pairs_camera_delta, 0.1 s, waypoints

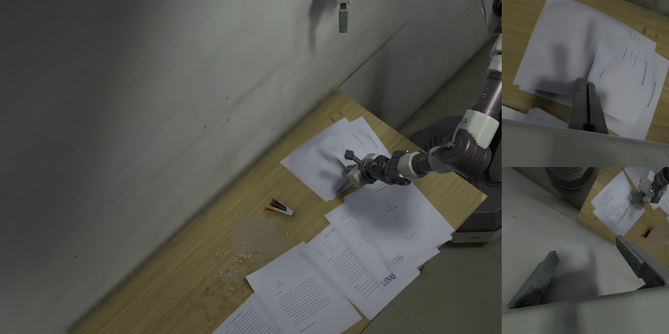R 260 -439 1893, 12 49 86, -1 87 -49, 104. L 309 9 2135, -36 0 93, 71 -65 28, 1. Camera 2660, -11 -49 -86

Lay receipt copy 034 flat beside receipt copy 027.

R: position x=+0 y=+0 z=+0 rotation rx=-0.1 ry=+0.0 rz=+0.0 | L: position x=+10 y=+4 z=+13 rotation rx=-0.1 ry=+0.0 rz=+0.0 grip=+35
